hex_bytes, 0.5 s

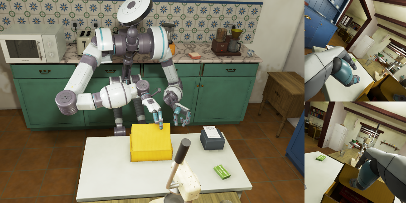R 79 858 1111, 28 87 -40, 19 -46 -87, 20, tips 22 29 153, 23 84 154, 9 54 84. L 215 915 1212, -26 30 -92, -95 11 30, 11, tips 21 -35 154, 24 -80 155, 9 -55 92. Base. Camera 1034, 2 53 85, 100 -4 0

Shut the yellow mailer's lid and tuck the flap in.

7F66EF8875D37CB769D1F7F97CF8057FE8348048007FA82C64B5634F57F5744C75E7E800800800800800800800800800800800800
